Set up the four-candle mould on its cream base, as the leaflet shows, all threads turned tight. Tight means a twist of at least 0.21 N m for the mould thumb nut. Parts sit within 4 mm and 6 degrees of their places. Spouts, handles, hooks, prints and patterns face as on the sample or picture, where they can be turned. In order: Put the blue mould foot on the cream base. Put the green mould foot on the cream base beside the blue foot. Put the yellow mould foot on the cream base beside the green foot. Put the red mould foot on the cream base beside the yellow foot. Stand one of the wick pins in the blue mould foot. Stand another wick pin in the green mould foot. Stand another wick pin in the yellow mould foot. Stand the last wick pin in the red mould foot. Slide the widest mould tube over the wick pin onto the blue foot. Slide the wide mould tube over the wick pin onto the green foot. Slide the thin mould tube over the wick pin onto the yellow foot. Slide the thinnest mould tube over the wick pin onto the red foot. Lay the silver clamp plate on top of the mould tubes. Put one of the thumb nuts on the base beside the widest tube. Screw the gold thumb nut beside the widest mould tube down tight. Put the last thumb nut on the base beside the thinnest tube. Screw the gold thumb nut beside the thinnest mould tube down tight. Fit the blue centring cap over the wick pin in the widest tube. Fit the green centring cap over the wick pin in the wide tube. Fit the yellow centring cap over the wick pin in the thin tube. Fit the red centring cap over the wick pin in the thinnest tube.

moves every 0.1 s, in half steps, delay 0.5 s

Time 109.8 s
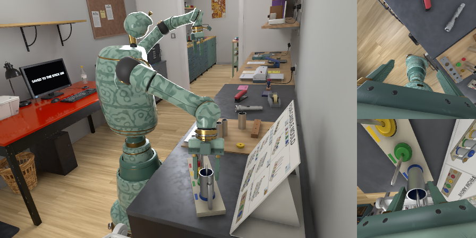C523 R514619406494595469598500482056e457534446 L527551631500600499525499403110e474509678

R576496574503500500500
R574498576504500499500
R573500577504500499500
R572500578
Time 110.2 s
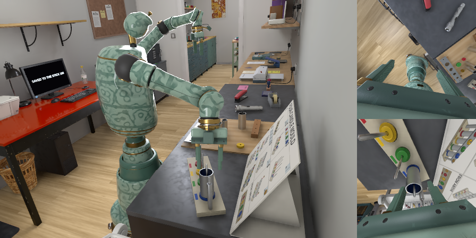C523 R519611411494595469598500483056e456532446 L527551631500600499525499403110e474509678

R570500580503500500500
R567500583504500499500
R565500586504500499500e570572532
R562498588
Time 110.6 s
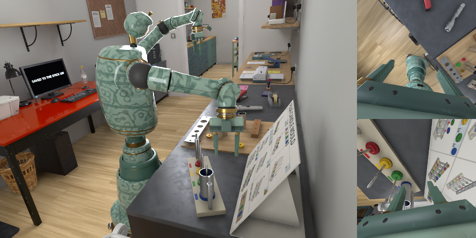C523 R538609429495596471598500482056e469542446 L527551631500600499525499403110e474509678

R560498590501500499500
R553500591504500499500
R549498593504500499500
R542498597
